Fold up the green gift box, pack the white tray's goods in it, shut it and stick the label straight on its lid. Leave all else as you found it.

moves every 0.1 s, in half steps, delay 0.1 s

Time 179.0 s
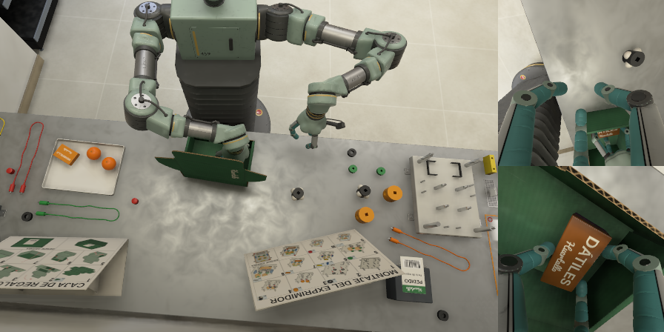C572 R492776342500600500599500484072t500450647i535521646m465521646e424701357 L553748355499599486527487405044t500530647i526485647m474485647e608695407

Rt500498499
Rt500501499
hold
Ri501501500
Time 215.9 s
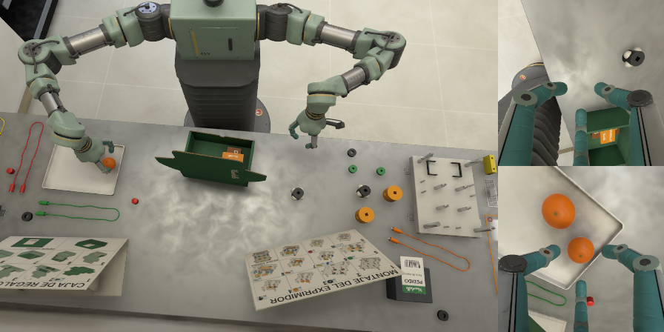C572 R371772340500600500600500499066t500459647i535521647m464521647e339709404 L553748355499599486527487405044t500530647i526485647m474485647e608696407

R501554504
R501536504
hold
hold
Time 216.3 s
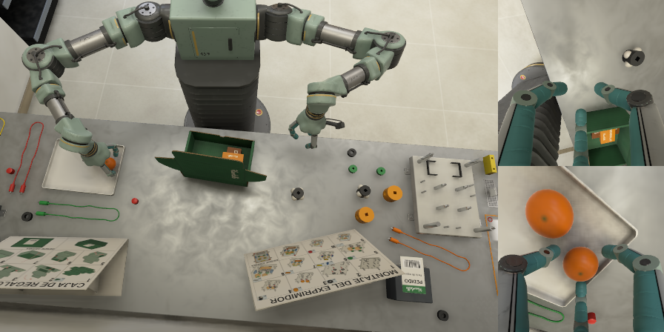C572 R371780341500600500600500499066t500459647i535521647m464521647e339712403 L553748355499599486527487405044t500530647i526485647m474485647e608696407

Rt500505500i497498500m504498500
Ri496497500m504497500
Rt500506500i496497500m504497500
Rt500506500i496497500m504497500
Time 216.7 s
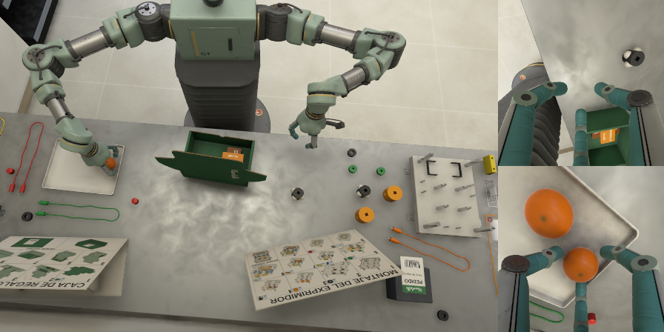C572 R371780341500600500600500499057t500464647i532518647m468518647e339712403 L553748355499599486527487405044t500530647i526485647m474485647e608696407

Rt500506500i496498500m505498500
Rt500506500i496498500m505498500
Rt500506500i496498500m505498500
Rt500502500i499499500m501499500
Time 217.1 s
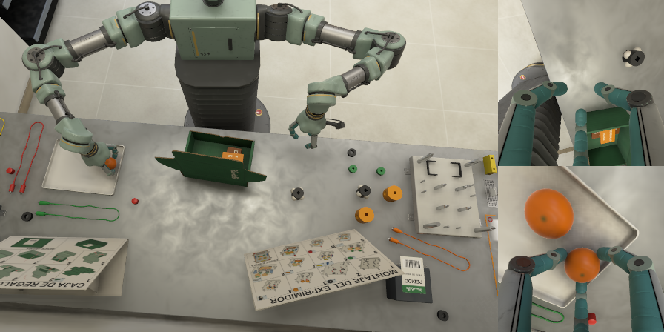C572 R371780341500600500600500499048t500470647i529517647m471517647e339712403 L553748355499599486527487405044t500530647i526485647m474485647e608696407

Rt500504498i495497498m505496498
Rt500508496i490494496m510493496
Rt500510496i488493495m512492495
Ri489494496
hold
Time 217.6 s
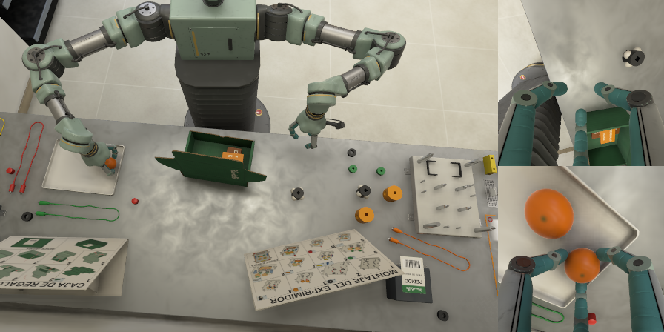C572 R371780341500600500600500499046t500471646i527516646m472516646e339712403 L553748355499599486527487405044t500530647i526485647m474485647e608696407

Rm511494497
hold
hold
hold
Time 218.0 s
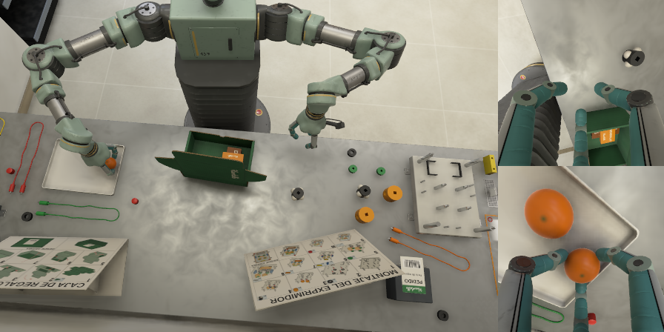C572 R371780341500600500600500499046t500471646i527516646m472516646e339712403 L553748355499599486527487405044t500530647i526485647m474485647e608696407

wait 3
R500492502
R500466502
R500434502
R502404502
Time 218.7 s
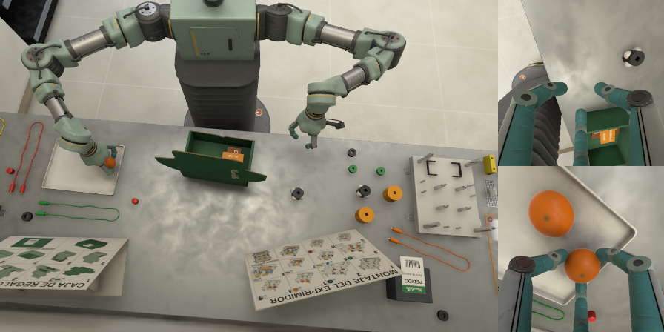C572 R371775340500600500600500499046t500471646i527516646m472516646e339711404 L552748355499599486527487405044t500530647i526485647m474485647e608696407

R505390505500502500500
R520396514500506500500
R540416526500512500500
R566448546500522500500
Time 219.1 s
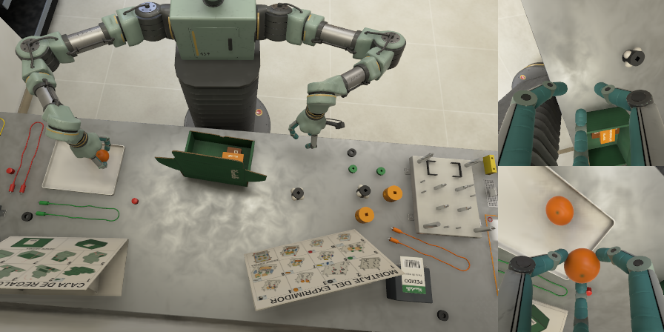C572 R374757342500600500600500495046t500471646i527516646m472516646e339703405 L553748355499599486527487405044t500530647i526485647m474485647e608696407

R590474562500530500500
R602492573502534500500
R607496576502534500500e518468479
R608498572500534498500e524466472
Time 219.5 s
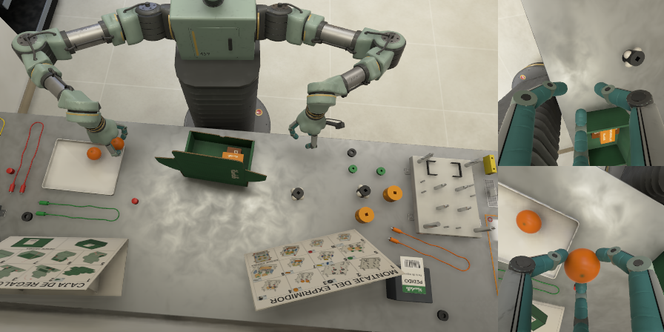C572 R391754354499600500597500476046t500471646i527516646m472516646e341698404 L553748355499599486527487405044t500530647i526485647m474485647e608696407

R609498566500534498500e534462460
R608498552500532498500e545460448
R609498536502528498500
R612496512500522498500i490493497m512494496
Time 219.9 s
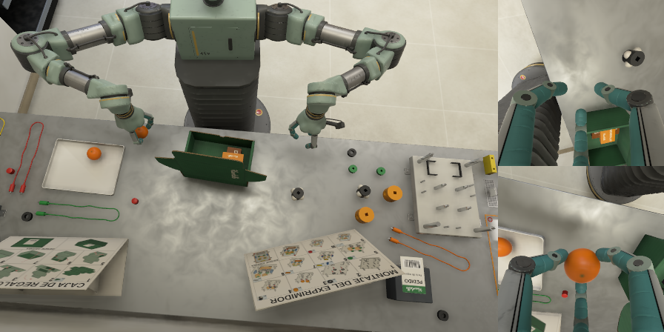C572 R411754364500600500590500457046t500471646i527516646m472516646e348690395 L553748355499599486527487405044t500530647i526485647m474485647e608696407

R613498494500516498500
R613498484500514500500
R614498480500512500500
R612496479500512498500
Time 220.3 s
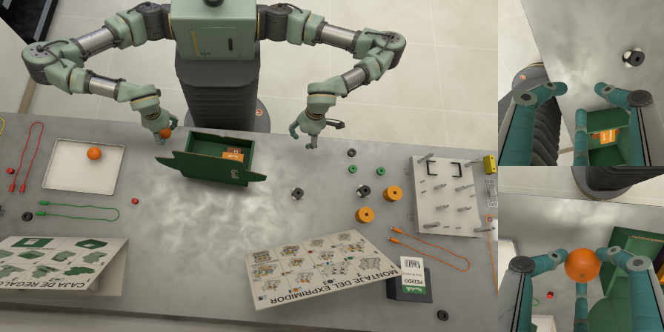C572 R432755361499600500585501448046t500471646i528515646m473517646e366683380 L553748355499599486527487405044t500530647i526485647m474485647e608696407

R612496479498512498500
R612496479498512498500
R612498477498512498500
R611498477500512498500
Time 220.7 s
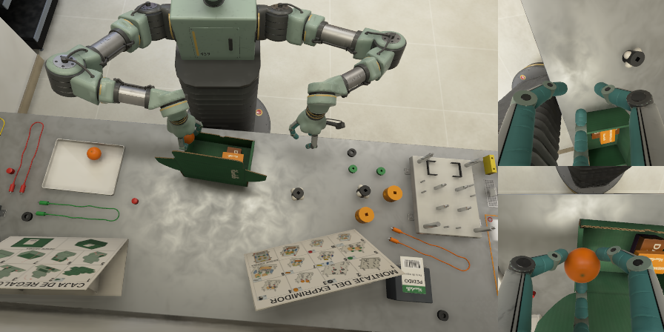C572 R453754357500600500581500442046t500471646i528515646m473517646e386680369 L553748355499599486527487405044t500530647i526485647m474485647e608696407

R604498480500512498500
R570498487
R531496496
Ri489494496m510493496
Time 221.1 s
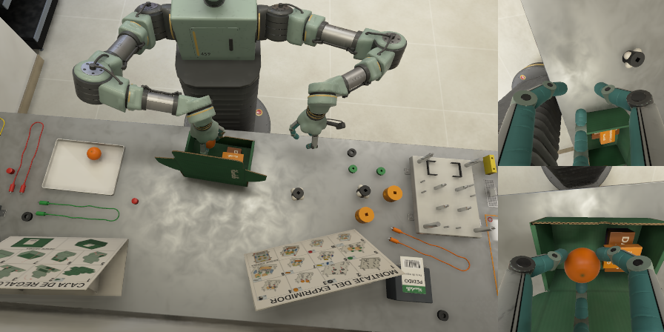C572 R468755353500600500578500437046t500471646i528515646m473517646e400679365 L553748355499599486527487405044t500530647i526485647m474485647e608696407

R495496503
hold
hold
hold
